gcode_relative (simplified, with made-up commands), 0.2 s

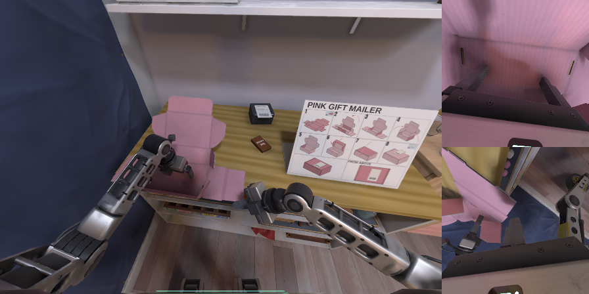R 311 -57 831, 19 66 -73, -73 -39 -55, 0. L 452 178 816, 18 -5 -98, -27 -96 0, 110. Base. Head 0 48. Camera 117 -1 1345, 67 0 -74, 0 -100 0

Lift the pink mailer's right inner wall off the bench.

T1 G91 G1 X-5.3 Y-12.0 Z-36.4 A-1.3 B-1.5 C1.5 S0.0
